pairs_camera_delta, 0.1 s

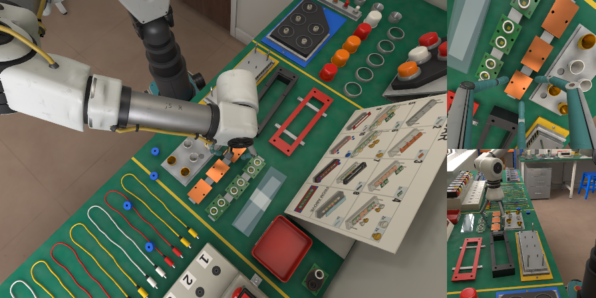R 28 -1 733, 1 35 94, -76 -60 23, 68, tips 0 -40 200, 35 21 200, -35 21 200. Base. Camera 1483, -1 -36 -93

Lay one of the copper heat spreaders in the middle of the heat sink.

position x=+0 y=+2 z=+5 rotation rx=-0.1 ry=+0.1 rz=+0.0 grip=-22 thumb thumb_x=+0 thumb_y=+12 thumb_z=+0 index index_x=-11 index_y=-6 index_z=+0 middle middle_x=+11 middle_y=-6 middle_z=+0 | base forward=+0 left=+0 turn_left=+0.0
